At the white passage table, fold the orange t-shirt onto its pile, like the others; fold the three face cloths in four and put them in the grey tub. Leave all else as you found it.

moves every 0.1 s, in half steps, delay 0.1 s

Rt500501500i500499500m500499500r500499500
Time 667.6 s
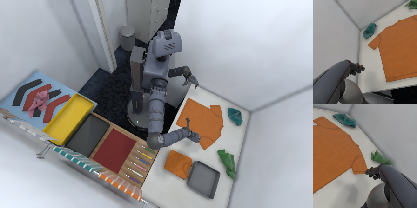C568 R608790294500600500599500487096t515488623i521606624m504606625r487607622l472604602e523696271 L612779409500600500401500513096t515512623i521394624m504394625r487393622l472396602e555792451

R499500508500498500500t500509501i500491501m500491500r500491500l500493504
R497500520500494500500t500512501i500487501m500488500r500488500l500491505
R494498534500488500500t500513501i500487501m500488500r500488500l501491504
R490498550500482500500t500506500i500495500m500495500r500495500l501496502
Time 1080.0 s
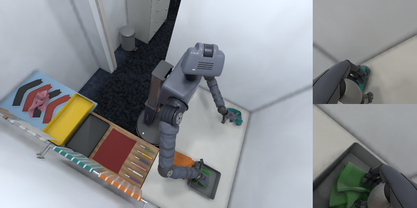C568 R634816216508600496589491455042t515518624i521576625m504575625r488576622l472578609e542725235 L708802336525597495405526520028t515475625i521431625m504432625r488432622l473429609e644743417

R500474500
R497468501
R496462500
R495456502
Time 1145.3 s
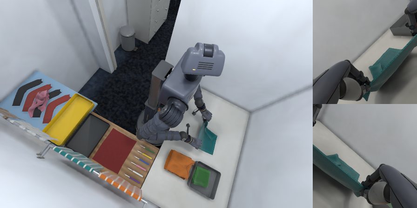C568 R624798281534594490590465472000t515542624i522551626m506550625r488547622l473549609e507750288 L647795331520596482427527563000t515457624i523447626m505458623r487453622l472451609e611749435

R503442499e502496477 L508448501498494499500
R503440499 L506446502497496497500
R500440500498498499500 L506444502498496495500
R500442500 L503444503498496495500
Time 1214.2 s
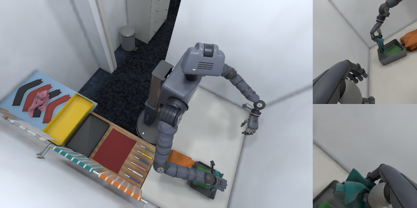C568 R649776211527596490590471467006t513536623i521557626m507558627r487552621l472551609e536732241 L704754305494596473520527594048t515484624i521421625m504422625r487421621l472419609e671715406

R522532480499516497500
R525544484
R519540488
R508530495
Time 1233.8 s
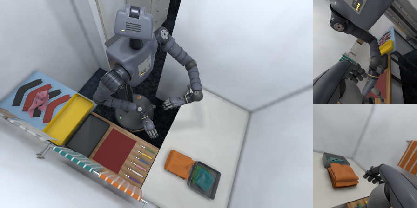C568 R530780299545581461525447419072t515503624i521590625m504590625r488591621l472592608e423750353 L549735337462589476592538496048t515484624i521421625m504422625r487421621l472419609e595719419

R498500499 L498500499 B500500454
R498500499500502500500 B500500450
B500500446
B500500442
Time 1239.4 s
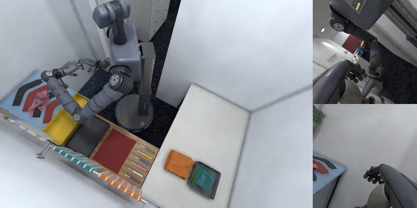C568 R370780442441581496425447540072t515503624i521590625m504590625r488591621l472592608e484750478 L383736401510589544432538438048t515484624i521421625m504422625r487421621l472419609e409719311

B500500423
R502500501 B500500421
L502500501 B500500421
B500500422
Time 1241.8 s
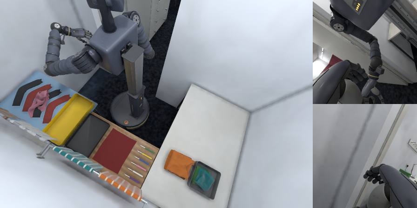C568 R403781513453581535468447579072t515503624i521590625m504590625r488591621l472592608e515750467 L388736473536589527408538496048t515484624i521421625m504422625r487421621l472419609e350719387

B504500500
B505500500
B506500500
B506500500
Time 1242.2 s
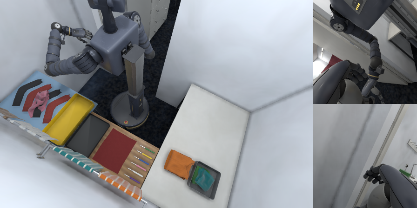C568 R402781514453581535468447579072t515503624i521590625m504590625r488591621l472592608e514750468 L386736474536589527408538496048t515484624i521421625m504422625r487421621l472419609e349719388

B507500500
B507500500
B508500500
B509500500
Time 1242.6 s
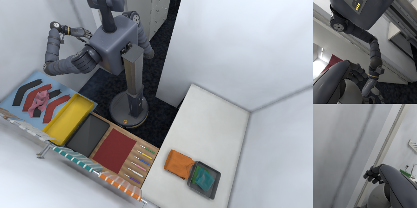C568 R401780515452580535469447579072t515503624i521590625m504590625r488591621l472592608e511750470 L385735475535589528407538496048t515484624i521421625m504422625r487421621l472419609e347719389

B510500500
B510500500
B510500500
B510500500
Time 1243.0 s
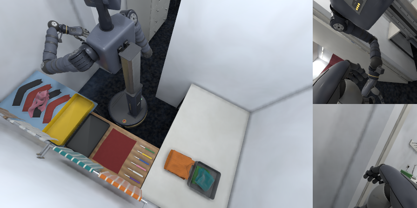C568 R397780517452581535469447579072t515503624i521590625m504590625r488591621l472592608e508750472 L381736478535589527407538496048t515484624i521421625m504422625r487421621l472419609e343719391

B510500500
B510500500
B511500501
B511500501
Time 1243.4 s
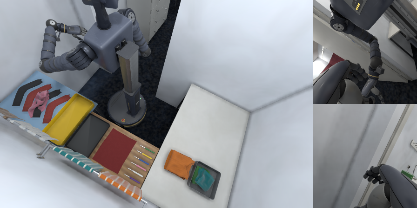C568 R393780520452581535469447579072t515503624i521590625m504590625r488591621l472592608e504750474 L377736480535589527408538496048t515484624i521421625m504422625r487421621l472419609e339719394

B510500500
B510500500
B510500500
B510500500
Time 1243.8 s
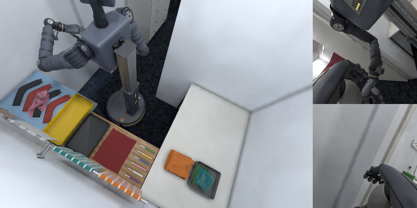C568 R389780522452581535468447579072t515503624i521590625m504590625r488591621l472592608e500750477 L373736482535589527408538496048t515484624i521421625m504422625r487421621l472419609e335719396

B509500500
B508500500
B508500500
B507500500
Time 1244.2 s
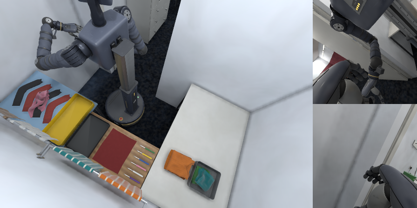C568 R385780524452581535468447579072t515503624i521590625m504590625r488591621l472592608e496750479 L370736484535589527408538496048t515484624i521421625m504422625r487421621l472419609e332719398

B507500500
B506500500
B505500500
B504500500
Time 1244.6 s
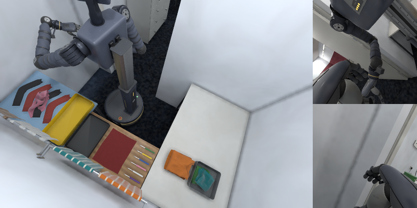C568 R382780526452581535468447579072t515503624i521590625m504590625r488591621l472592608e494750481 L367736486535589527408538496048t515484624i521421625m504422625r487421621l472419609e329719400

B503500500
B502500500
hold
hold
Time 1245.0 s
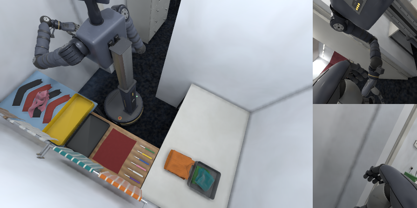C568 R381780526452581535468447579072t515503624i521590625m504590625r488591621l472592608e493750481 L366736487535589527408538496048t515484624i521421625m504422625r487421621l472419609e328719400

hold
hold
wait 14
L493500495500496500500t500499500i500501500m500501500r500501500l500501500
L484500490497490501500
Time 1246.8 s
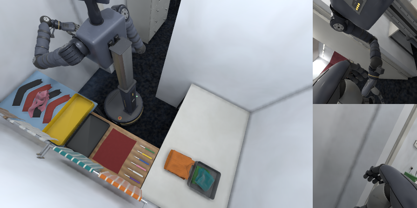C568 R381780526452581535468447579072t515503624i521590625m504590625r488591621l472592608e493750481 L366736487535589527407538496048t515484624i521421625m504422625r487421621l472419609e328719400

L476502485496482500500
L468502482496476500500
L460502477493472502500
L456504475493470502500
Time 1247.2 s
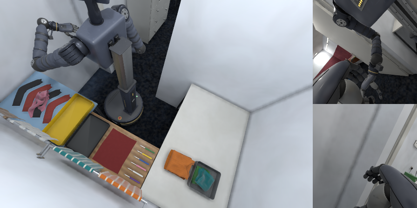C568 R381780527452581535468447579072t515503624i521590625m504590625r488591621l472592608e493750481 L361736484531590529409537483046t515484624i521422625m504422625r487422621l472420609e327719393

L456506475493468502500
L457506473493466502500
L457508471490466503500
L457508471490468503500
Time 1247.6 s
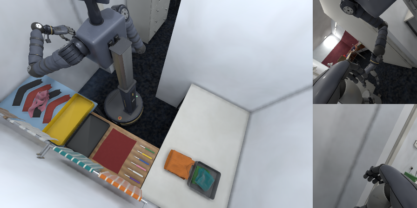C568 R381780527452581535468447579072t515503624i521590625m504590625r488591621l472592608e493750481 L350737478523592531415534459046t515484624i521422625m504422625r487422621l472420609e326718381

L459510472493468502500
L460510470493468502500e504484444
L462510471493468502500e503480446
L464510470492468504500
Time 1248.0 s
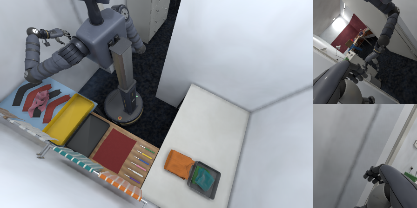C568 R381780526452581535468447579072t515503624i521590625m504590625r488591621l472592608e493750481 L341739472514595529428530437046t515484624i521422625m504422625r487422621l472420609e327715369

L467512469492468504500
L467512469493466502500
L469512467493466502500
L472512466491468501500
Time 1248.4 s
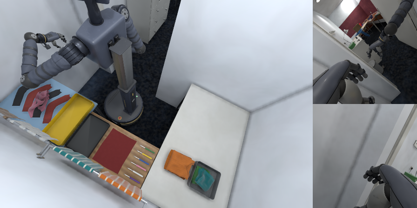C568 R381780526452581535468447579072t515503624i521590625m504590625r488591621l472592608e493750481 L333742465505596526446524420046t515484624i521422625m504422625r487422621l472420609e329712358

L475512465491468501500
L475514463493468502500
L478516460495468502500
L479516458498466499500
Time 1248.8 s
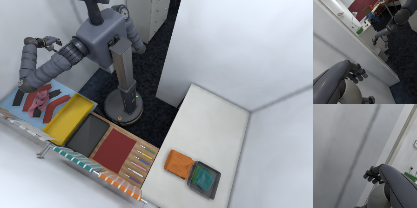C568 R381780526452581535468447579072t515503624i521590625m504590625r488591621l472592608e493750481 L326745456498598520468519407046t515484624i521422625m504422625r487422621l472420609e332708348

L479518458499466497500
L477518458499466497500
L478520456499466497500
L478524456501468498500
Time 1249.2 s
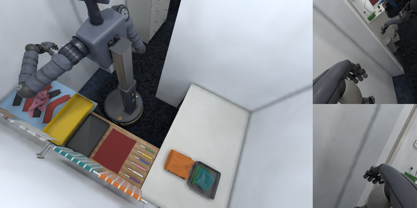C568 R381780526452581535468447579072t515503624i521590625m504590625r488591621l472592608e493750481 L321749447494598518493518402046t515484624i521422625m504423625r487422621l472420609e337703337

L476526455501468498500
L477526453499466497500
L478526456499466497500
L478528456499466497500
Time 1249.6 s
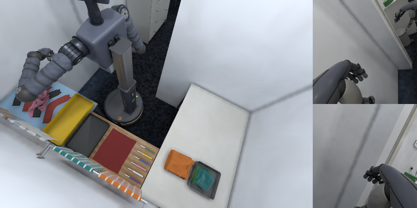C568 R381780526452581535468447579072t515503624i521590625m504590625r488591621l472592608e493750481 L316754437492598516519517403046t515484624i521422625m504423625r487422621l472420609e343697329

L478528456499466497500
L477528458501466498500
L477526459501466498500
L478526460499466497500
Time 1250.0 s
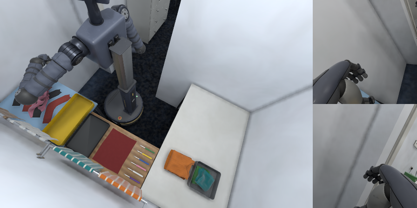C568 R381780526452581535468447579072t515503624i521590625m504590625r488591621l472592608e493750481 L311761427490599514543517411046t515484624i521422625m504423625r487422621l472420609e347694325

L480526463499466497500
L481526465499466497500
L482524468499466497500
L484524468501466498500
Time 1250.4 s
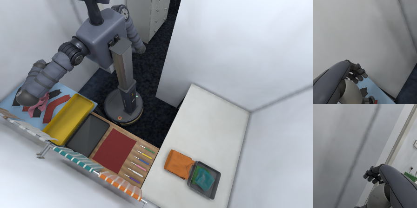C568 R381780526452581535468447579072t515503624i521590625m504590625r488591621l472592608e493750481 L307766418489599511565515425046t515484624i521422625m504423625r487422621l472420609e349694323

L486524469501466498500
L485524471499466497500
L486524469499466497500
L486524467499466497500
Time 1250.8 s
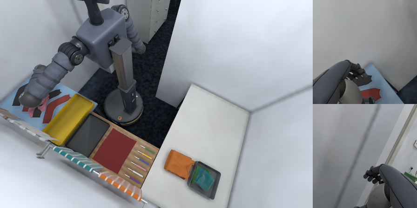C568 R381780526452581535468447579072t515503624i521590625m504590625r488591621l472592608e493750481 L303772411488599508582514445046t515484624i521422625m504423625r487422621l472420609e351697322

L486524467499466497500
L486524467499468497500e503516503
L488524470499468497500e502518505
L490522471498466499500e506524507
